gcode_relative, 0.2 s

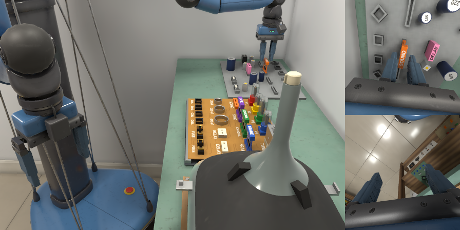R 357 -301 862, 0 0 -100, 14 99 0, 94. L 474 591 825, 0 1 -100, -87 -49 -1, 25. Base. Camera 782 -547 1221, -48 72 -51, 84 55 -2

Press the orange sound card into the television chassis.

T2 G91 G1 X0.3 Y0.2 Z-13.1
